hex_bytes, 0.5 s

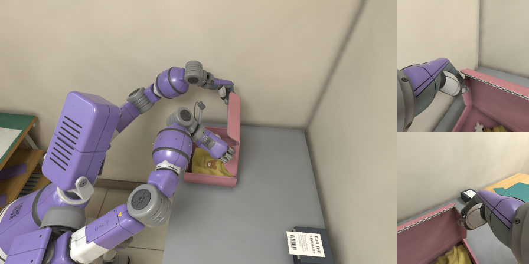R 117 764 602, 52 79 33, 59 -4 -81, 0, tips 17 41 123, 20 60 128, 4 53 123, -13 55 121. L 143 762 852, 36 89 -28, -73 8 -68, 0, tips 20 -43 124, 18 -61 128, 4 -50 123, -12 -48 121. Base. Camera 1002, 1 74 67, 100 -1 0

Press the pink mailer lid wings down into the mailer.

8007F97FE800800800F1A85778C8287F990984E80081A801800827800800800800800800800FFF800800800800800800800800800800800800800800800
